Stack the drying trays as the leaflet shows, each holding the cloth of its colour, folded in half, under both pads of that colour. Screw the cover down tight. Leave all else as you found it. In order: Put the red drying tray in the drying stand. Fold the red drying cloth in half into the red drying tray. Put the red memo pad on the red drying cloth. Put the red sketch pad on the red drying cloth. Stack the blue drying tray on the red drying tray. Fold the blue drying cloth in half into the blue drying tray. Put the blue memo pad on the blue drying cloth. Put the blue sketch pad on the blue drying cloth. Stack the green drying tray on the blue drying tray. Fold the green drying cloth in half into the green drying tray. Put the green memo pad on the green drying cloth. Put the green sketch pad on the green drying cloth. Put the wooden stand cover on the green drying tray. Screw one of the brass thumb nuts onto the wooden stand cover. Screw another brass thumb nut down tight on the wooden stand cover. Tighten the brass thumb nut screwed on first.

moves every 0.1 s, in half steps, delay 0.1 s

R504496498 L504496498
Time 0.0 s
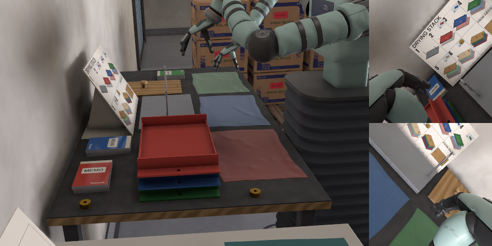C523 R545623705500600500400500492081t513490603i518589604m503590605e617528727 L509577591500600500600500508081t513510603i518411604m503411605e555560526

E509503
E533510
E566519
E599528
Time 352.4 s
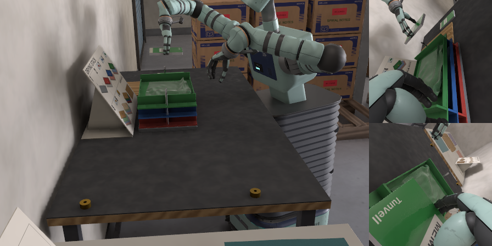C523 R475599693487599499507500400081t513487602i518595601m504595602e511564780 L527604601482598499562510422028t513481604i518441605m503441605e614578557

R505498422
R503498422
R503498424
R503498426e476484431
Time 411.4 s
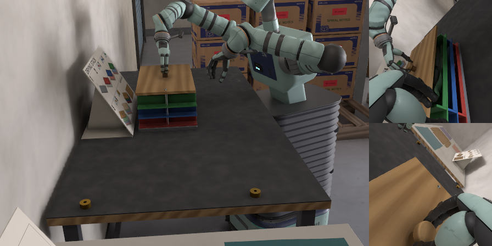C523 R477607644497600500499500400028t513518605i517559605m504559604e498559737 L527604601482598499562510422028t513481604i518441605m503441605e614578557

R504502502
R502500502
R502500504t502523493m500492497
R502502504
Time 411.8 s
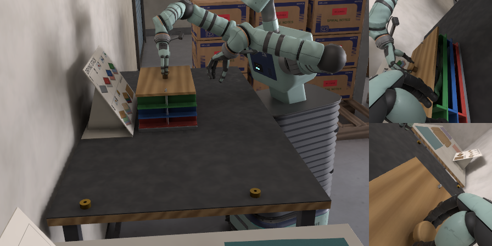C523 R477609644498600500499500400028t513518605i517559605m504559604e498559737 L527604601482598499562510422028t513481604i518441605m503441605e614578557

R502502502
R502494502t502524492
Rt502525492
hold
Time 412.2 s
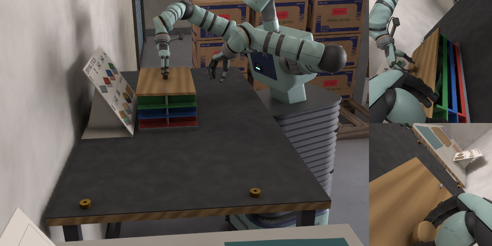C523 R477609644498600500500500400028t513518605i517559605m504559604e497560737 L526604601482598499562510422028t513481604i518441605m503441605e614578557

hold
hold
hold
hold
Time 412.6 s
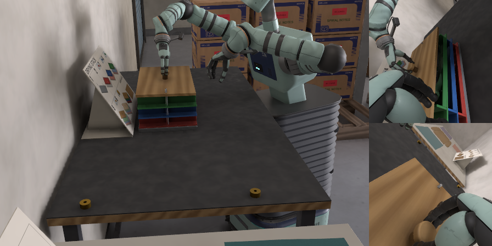C523 R477609644497600500500500400028t512518604i517559605m504559604e497559737 L527604601482598499562510422028t513481604i518441605m503441605e614578557

Rt502524493
hold
R503494504
R503494504
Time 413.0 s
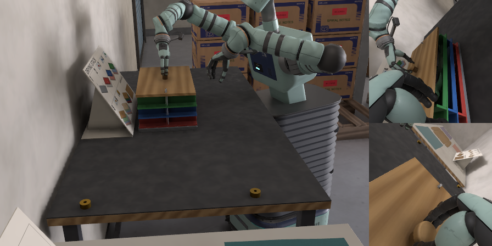C523 R477609644498600500500500400028t512518605i517559605m504559604e497559737 L527604601482598499562510422028t513481604i518441605m503441605e614578557

R502496504t502523493
hold
R502496502
R504498502
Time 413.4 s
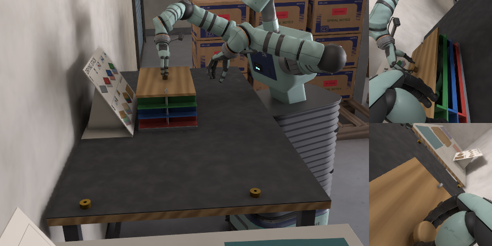C523 R476610644497600500499500400028t512518605i517559605m504559604e497560737 L527604601482598499562510422028t513481604i518441605m503441605e614578557

hold
R504496502
R502496502
R502498502
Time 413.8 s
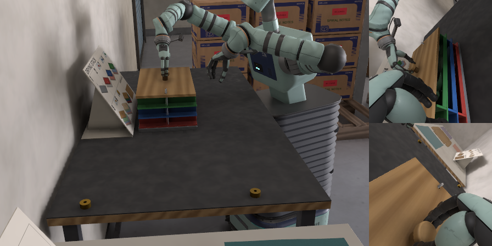C523 R477611644497600500499500400028t512518605i517559605m504559604e497560737 L527604601482598499562510422028t513481604i518441605m503441605e614578557

hold
R504496502
R503498504
R502498504
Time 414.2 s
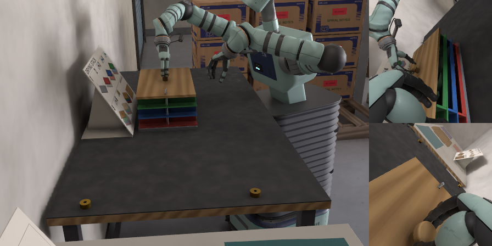C523 R477611644498600500499500400028t512518605i517559605m504559604e497560737 L527604601482598499562510422028t513481604i518441605m503441605e614578557

hold
R502498502
R502500502
hold
hold
R502494502
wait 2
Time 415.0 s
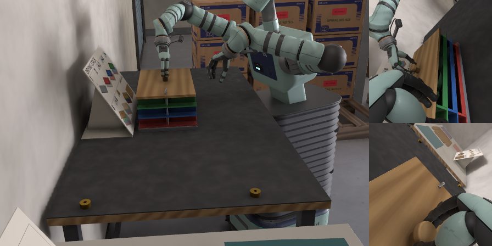C523 R477611644498600500499500400028t512518605i517559605m504559604e497561737 L527604601482598499562510422028t513481604i518441605m503441605e614578557

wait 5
R502496502t501518495i500488497m500494498
Rt500507499i500496499m500498500
Rt500499500i500501500m500501500
Rt500499500m500501500
Rt500499500i500502500m500502500
Rt500498500i500502500m500502500
Ri500503500m500503500
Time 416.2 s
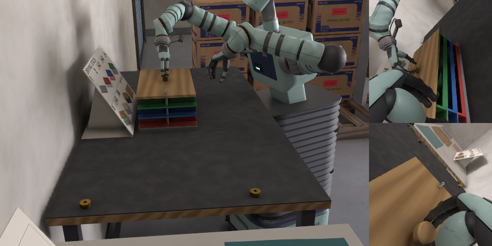C523 R477611644497600500499500400034t512515605i517561605m504562605e497561737 L527604601482598499562510422028t513481604i518441605m503441605e614578557

Rt500493499i500507500m500508500
Rt500494500m500506501
Rt500496500
Rm500501500
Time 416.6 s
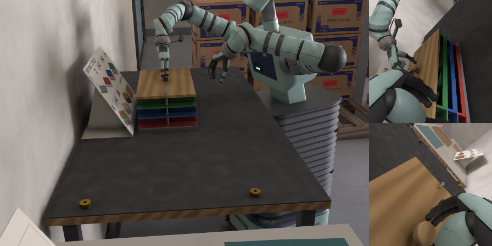C523 R477611644497600500499500400046t512509605i517568605m503569605e497561737 L527604601482598499562510422028t513481604i518441605m503441605e614578557

Rt501501500
Rt501499500i500502500m500502500
Rt500497500i500505500m500504500
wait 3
Rt500499500
hold
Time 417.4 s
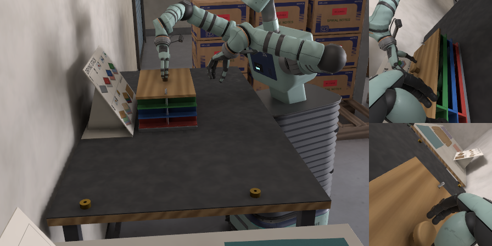C523 R477611644497600500499500400054t512506605i517573605m503572605e497561737 L527604601482598499562510422028t513481604i518440605m503441605e614578557

hold
Li500498501
Lt500506501i499492502m500507496
Lt500516501i498482501m501518483
Lt500524499i496478499m501520470
Lt500523498i496480497m501513466
Li498487498m500505476
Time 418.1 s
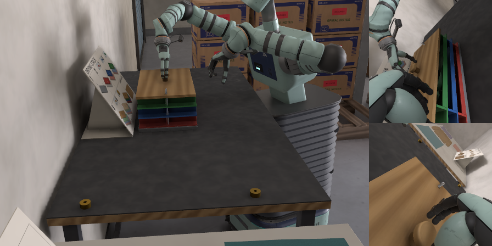C523 R477611644497600500499500400054t512506605i517573605m503572605e497561737 L527604601482598499562510422051t512503605i514417605m504462575e614578557

Li499494498m501502489
Lm501501495
hold
hold
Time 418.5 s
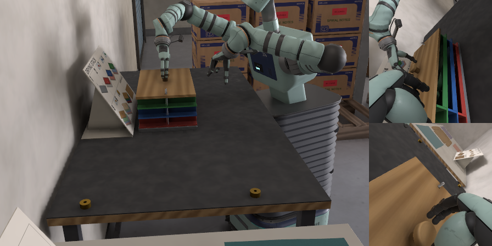C523 R477611644497600500499500400054t512506605i517573605m503572605e497561737 L527604601482598499562510422058t512510603i513414605m505464562e614578557

L502498498500498500500t501499500i500499499
R502496502 L503498494500496500500t501498501i500499500
R502488502 L503498488500492500500t500498501
R502478504498500500500t500501500 L504498484502488498500t500498501i500499500
R503470504i500499500 L505500478502486498500
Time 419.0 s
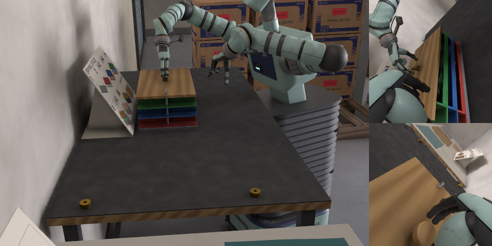C523 R477610644497600500499500400054t512506605i517573605m503572605e497560737 L527605599483598499566511425057t513508604i513414605m506464562e616577557

R503468504t501500500i500501500 L505500472502482498500t500498500i500502500
R507472509500502500500t501504500i500497500m500498500 L506502464502480498500t500496501i500505501
R510476515500504500500t500501500i500498500m500499500 L507504459502478498500t500498500i500502500
R513482524500504500500t500504500i500498500m500498500 L508504451502474498500
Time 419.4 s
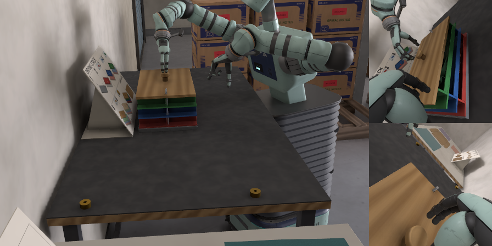C523 R478604645498600500498500400051t513508605i517572605m503572605e498558739 L528606592484599499576511435052t513505605i513418606m506464562e622576558

R517486530500504500500t499500500 L509506445504470496500t500499500
R520488533500504498500 L509506441504468497500t500497501i500504501
R520490533500506498500 L509506439502468496500t500498500i500502500
R520490535500506498500t501500500i500499500m500499500 L509508439502468496500t500497500i500504500
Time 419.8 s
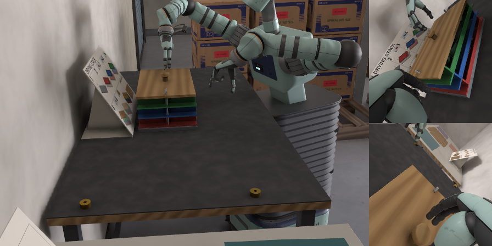C523 R481602651498600500495499400049t512509605i517571605m503570605e501555746 L530608579487599499589511455049t513503605i513420606m506464562e628574560

R520490535500504498500t500501500i500498500e513488530 L509508439502470498500t499501499i499500499
R520490535500504498500t500504500i500498500m500499500 L510506437502470498500t500499500i500502500
R522490535500506500500t500502500m500498500 L509506439502468496500t500492501i500508501m500500498
R520490535500506500500t500504500i500497500 L509508439502468496500t500499500i500501500m499500500
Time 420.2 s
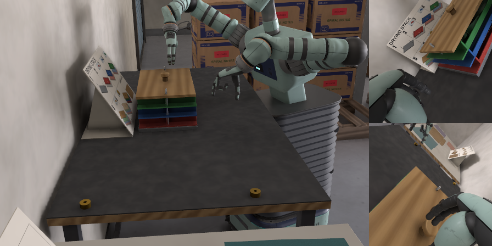C523 R485600658499600499491499400046t513511605i517569605m503569605e504553754 L532610564489599499597510477046t513501605i513422605m506464562e632573561

R520490533500504498500t500499500i500499500m500499500 L509508439502468496500t500497500i500504500
R519490530500504498500t500499500 L510508437502468496500t500502499i500496499m500500501
R515492526500504498500 L512510433502468498500t500499500i500501500
R512494520 L512514429500468498500t500501500i500497500
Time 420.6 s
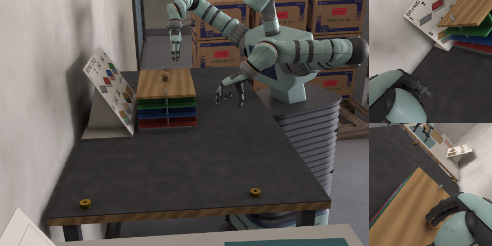C523 R489599665499600499487499401044t513511605i517568605m503568605e506552761 L534613550493600500600507502042t513498605i513424605m505464562e633573561

R509494513500502500500 L515518425500468496500t500499500i500499500
L515522421500468496500
R502498504 L516524419500468498500i500501500
L516526419500468498500t500499500i500503500
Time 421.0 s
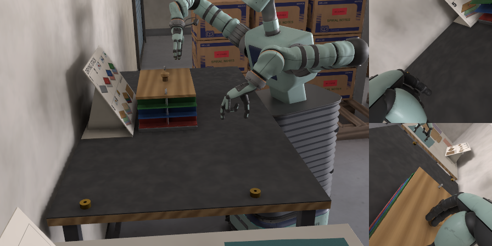C523 R490598667500600499486499401045t513511605i517568605m503568605e507552762 L537618532495600500596505526042t513498605i513423606m505464562e631575560

L516526419498468498500t500493500i500508500m500500498
L516524419498468498500t499500500i500501500m500500501
L516524419500468496500t500494500i500505500m500500499
L516524419500468496500t500502500i500497500m500500501
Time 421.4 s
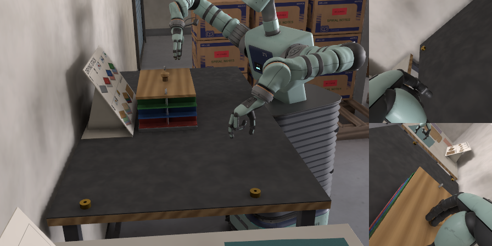C523 R490598667500600499486499401045t513511605i517568605m503568605e507552762 L540624513497600500587503549036t513495605i513428606m505464562e627579558

L515524421498470498500t500501500
L513524425498472498500e461522491
L512526433498474498500t500502500
L509526445498480498500t500497500i500504500
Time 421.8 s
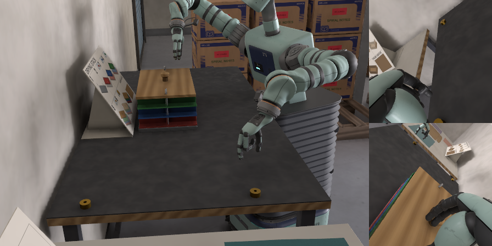C523 R490598667500600499486499401045t513511605i517568605m503568605e507552762 L544630496499600501574500567038t513495605i513426606m505464562e619584556

L509526457498484500500t500500499i500501500
L506522468498490500500t500497500i500504500
L505518478498494500500t500501500i500498500
L504512486t500501500
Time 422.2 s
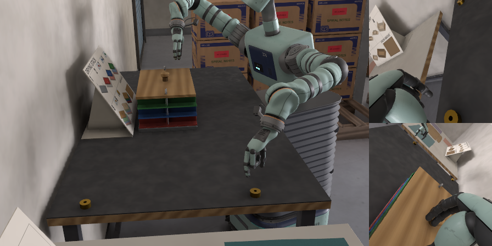C523 R490598667500600499486499401045t513511605i517568605m503568605e507552762 L546637486500600500567500575035t513493605i513429606m505464562e614588555

L503506492
L500502498500498500500
L500498502
hold
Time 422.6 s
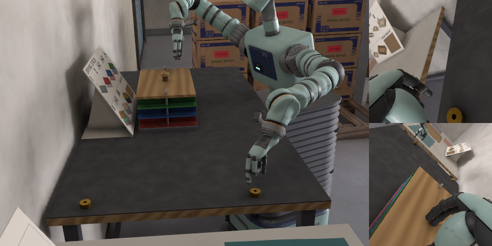C523 R490598667500600499486499401045t513511605i517568605m503568605e507552762 L546639484500600500565500576037t513495605i513426606m505464562e612589555

hold
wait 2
L499494506
hold
hold
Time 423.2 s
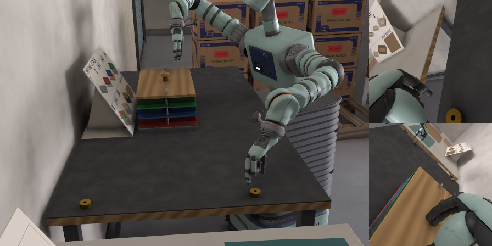C523 R490598667500600499486499401045t513511605i517568605m503568605e507552762 L545638485500600500565500576037t513495605i513426606m505464562e613589555

hold
Lt500499500
L502500504t500494500i500505500m500500499
L502504504t500498500i500502500m500499500
L502504502498498500500t500494500i500506500
L502506502t500501500i500499500m500500501
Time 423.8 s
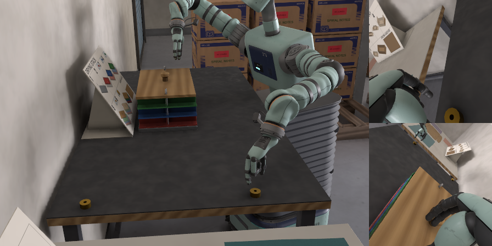C523 R490598667500600499486499401045t513511605i517568605m503568605e507552762 L545640485500600500565500576032t513491605i513430606m505463562e613589555

L502506502500498500500t500499500i500501500
L502506502500496500500t500502500i500499500
L502506502
L502506502500498500500t500499500i500501500
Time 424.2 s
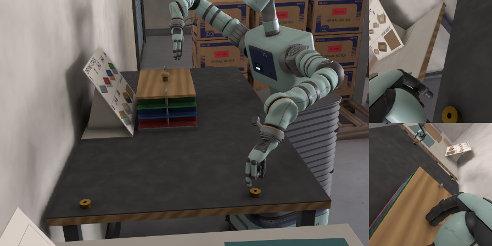C523 R490598667500600499486499401045t513511605i517568605m503568605e507552762 L546642484500600500563500577032t513491605i513430606m505463563e613590555

L502508502500498500500t500494500i500505500m500500498
L504508502500496500500t500499500i500500499m500500499
L504506502i500500499
L502506502i500499500m500500501
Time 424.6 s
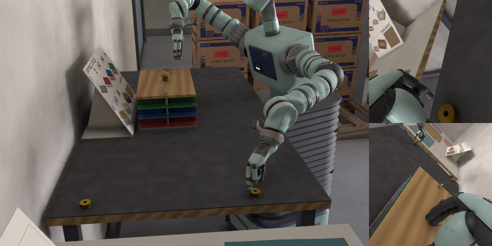C523 R490598667500600499486499401045t513511605i517568605m503568605e507552762 L546645484500600500562500579029t513489605i513432605m505463562e612591554

L502506502498498500500t500500499
L502506502t500499500i500501500
L502506504i500501500
L500508504t500497500i500503500
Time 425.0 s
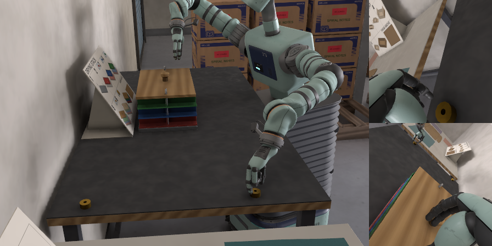C523 R490598667500600499486499401045t513511605i517568605m503568605e507552762 L546647484500600499561500579029t513489604i513432605m505463562e612592554

L500508502t500499500i500501500
L502508502
L502506504
L502504504
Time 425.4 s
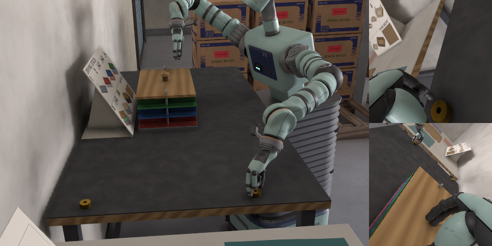C523 R490598667500600499486499401045t513511605i517568605m503568605e507552762 L546650484500600499561500579027t513488604i513433605m505463562e612593554

L502502502
hold
hold
L502496504
hold
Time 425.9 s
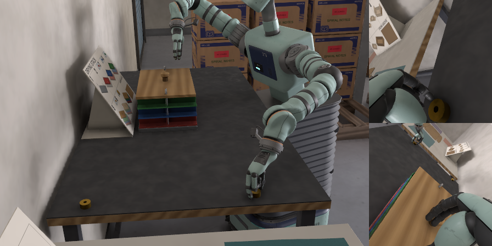C523 R490598667500600499486499401045t513511605i517568605m503568605e507552762 L546651484500600499561500579027t513488604i513433605m505463562e612593554

hold
Li500501500
Lt500495500i500505500m500500499
Lt500499500i500501500m499500500
Lt500496500i500504500m499500500
Lt501491499i501508499m500500498
Lt500497500i500503500m501500500
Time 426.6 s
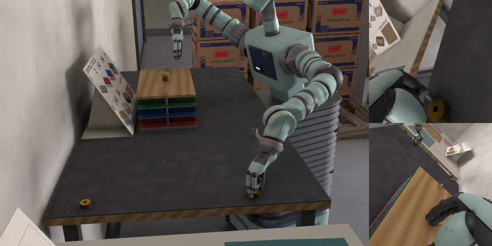C523 R490598667500600499486499401045t513511605i517568605m503568605e507552762 L546651484500600499561500579022t513485604i513437605m504463562e612593554

Lt500495499i500505499
Lt500492498i500508498m500500498
Lt500488497i501513497
Lt501486496i502515496m500500497
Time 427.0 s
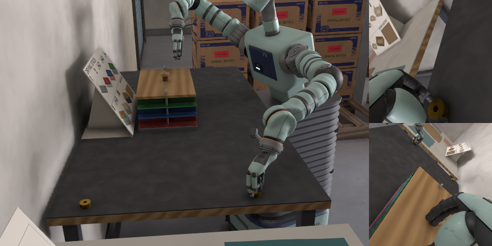C523 R490598667500600499486499401045t513511605i517568605m503568605e507552762 L546651484500600499561500579014t513479604i513442604m505463560e612593554

Lt501487497i502513497m500500497
Lt501493499i501507499
Lt500495499i500505499m500500497
hold
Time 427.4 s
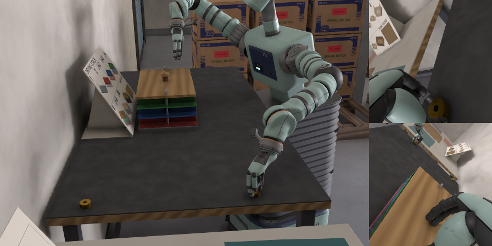C523 R490598667500600499486499401045t513511605i517568605m503568605e507552762 L546651484500600499561500579014t513480604i513442605m505463556e612593554

Lm500500498
Lt501493499i501507499m500500498
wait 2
L502494502t500493499m500499499
L502492502
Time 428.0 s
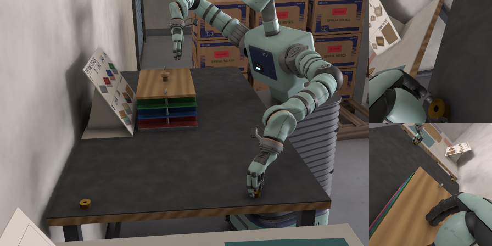C523 R490598667500600499486499401045t513511605i517568605m503568605e507552762 L546651484500600499561500579015t513480604i513442605m505463554e612593554

L502488502
L502484504
L500482504
L500480504
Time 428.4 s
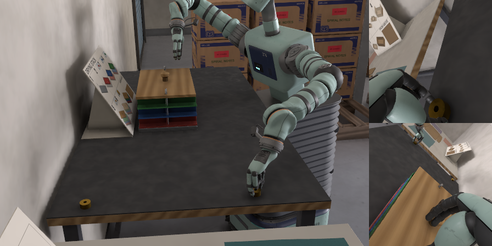C523 R490598667500600499486499401045t513511605i517568605m503568605e507552762 L546649484500600499561500579015t513480604i513442605m505462553e612593554

L502482504t501492498i501508498
L502484502t501490498i502510498
L502486502t501488497i502511497
Lt501487497i502513497
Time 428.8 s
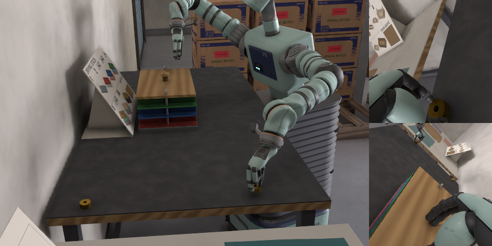C523 R490598667500600499486499401045t513511605i517568605m503568605e507552762 L546646484500600499561500579015t513479604i513442605m505462553e612592554

L502492504t501485496i501515496
Lt502483495i502516495
hold
Lt501482495i502517495
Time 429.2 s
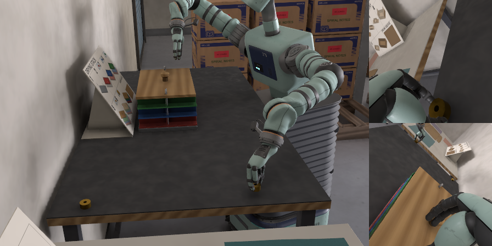C523 R490598667500600499486499401045t513511605i517568605m503568605e507552762 L546646484500600499561500579014t513479604i513443605m505462553e613591554

Li502517495
L500490504
L499484506
L499476510
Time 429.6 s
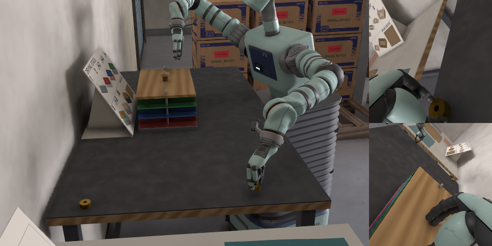C523 R490598667500600499486499401045t513511605i517568605m503568605e507552762 L546645484501600499561500579013t513478604i513443605m505462553e613591554

L496468514
L494460517500502500500
L489456523
L484454532500506500500
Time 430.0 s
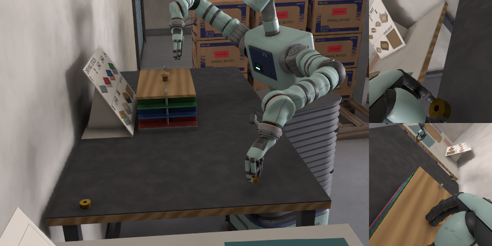C523 R490598667500600499486499401045t513511605i517568605m503568605e507552762 L544638487500600499561500579013t512478604i513443605m505462553e614588555

L479454544500512500500
L472456553502516500500
L467458560502520500500
L462458568500522502500
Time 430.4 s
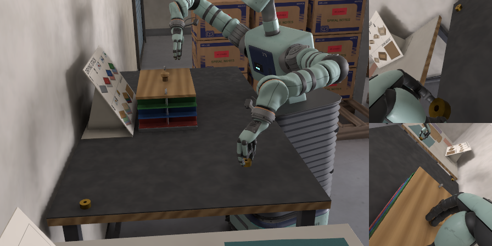C523 R490598667500600499486499401045t513511605i517568605m503568605e507552762 L539630497500600500569500573013t512478604i513443605m505462553e616584556

L461458570500524502500
L461458570502524500500
L462458568502524500500e484488502
L462458568500524500500
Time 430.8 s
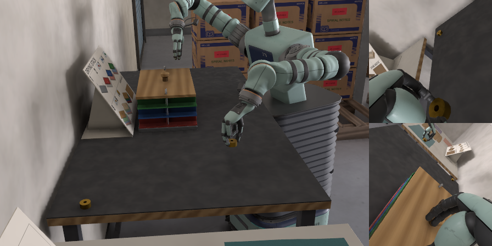C523 R490598667500600499486499401045t513511605i517568605m503568605e507552762 L530621511500600500581500559013t512478604i513443605m505462553e616581556

L461458570500524500500t503483495
L461460570502524500500
L461460570502524500500
L461464570500522500500
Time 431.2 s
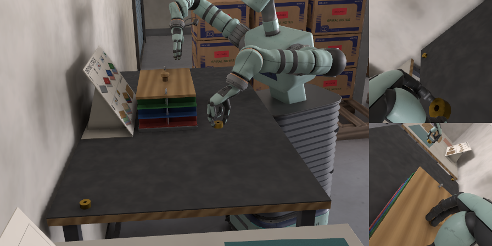C523 R490598667500600499486499401045t513511605i517568605m503568605e507552762 L521613526500600500590500543013t513478604i513443605m505462553e612580556

L461468572500522502500
L463472574502524502500
L463476576502524500500
L463482576500522500500
